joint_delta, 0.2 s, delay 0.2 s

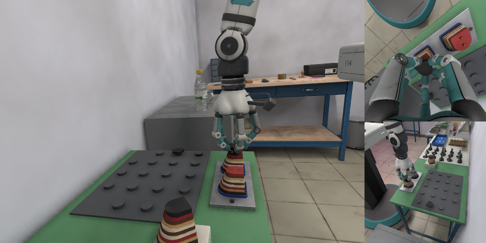R joints 10 28 135 0 17 -8, 412 -60 84, 0 0 -100, 100 -2 0, 32, tips 0 -25 146, 23 -7 146, 14 19 146, -14 19 146, -23 -8 147. Torso joints 651. Base. Camera 417 496 303, 23 -94 -26, -97 -21 -9

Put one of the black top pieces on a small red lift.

R501506498506497492485t500513493i481504490m490488492r510486492l519504490 B500500500
